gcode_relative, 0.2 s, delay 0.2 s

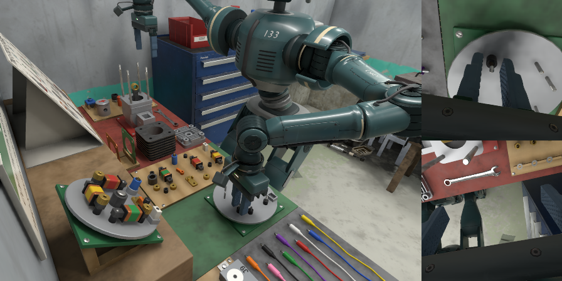R 357 -322 259, 0 0 -100, 0 -100 0, 110. L 442 312 40, 0 -1 -100, -13 -99 1, 22. Base. Camera 805 614 525, -54 -64 -54, -78 62 5

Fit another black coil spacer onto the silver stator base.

T2 G91 G1 X-11.8 Y-37.5 Z9.1
